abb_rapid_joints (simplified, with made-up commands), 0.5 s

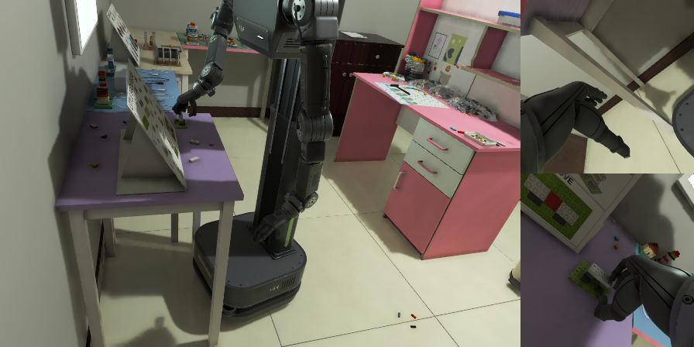R joints -34 60 -38 126 150 61 -80, 221 -281 785, 3 -1 -100, 95 -31 3, 15, tips 14 20 91, 15 58 86, 5 36 62, -8 34 55, -18 33 50. L joints -3 18 -113 31 -61 -65 161, 114 247 540, 22 9 -97, -97 8 -22, 81, tips 13 10 103, 18 -89 104, 3 -90 105, -11 -90 102, -24 -88 86. Torso joints 815. Base. Camera 708 987 1361, -50 -70 -51, -85 51 13
T_ROB_R: MoveAbsJ [-34.3,59.8,-38.4,125.6,149.6,60.7,-80.0], v10, fine, tool0;
T_ROB_R: g_MoveTo 15.0;
T_ROB_R: Set_thumb [14.0,19.8,90.6];
T_ROB_R: Set_index [14.8,58.5,86.1];
T_ROB_R: Set_middle [5.2,36.3,62.1];
T_ROB_R: Set_ring [-8.2,34.0,55.2];
T_ROB_R: Set_little [-17.9,32.9,50.1];
T_ROB_L: MoveAbsJ [-2.7,18.0,-112.6,31.2,-61.4,-64.8,160.6], v10, fine, tool0;
T_ROB_L: g_MoveTo 80.6;
T_ROB_L: Set_thumb [12.7,10.4,103.3];
T_ROB_L: Set_index [17.7,-89.1,104.2];
T_ROB_L: Set_middle [3.3,-89.6,105.2];
T_ROB_L: Set_ring [-10.5,-90.1,102.1];
T_ROB_L: Set_little [-23.7,-87.9,85.7];
Set_torso [815.4];
Set_base [0.0,0.0,0.0];

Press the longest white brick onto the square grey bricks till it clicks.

T_ROB_R: MoveAbsJ [-35.1,61.5,-38.4,128.4,151.6,62.4,-80.6], v30, fine, tool0;
T_ROB_R: g_MoveTo 16.5;
T_ROB_R: Set_thumb [14.4,19.5,90.6];
T_ROB_R: Set_index [12.6,61.3,96.1];
T_ROB_R: Set_middle [5.2,37.0,62.0];
T_ROB_R: Set_ring [-8.2,34.1,55.4];
T_ROB_R: Set_little [-17.5,33.3,49.3];
T_ROB_L: MoveAbsJ [-2.5,18.7,-112.5,32.7,-61.2,-65.2,159.8], v20, fine, tool0;
Set_torso [814.0];
Set_base [-0.2,0.1,0.0];
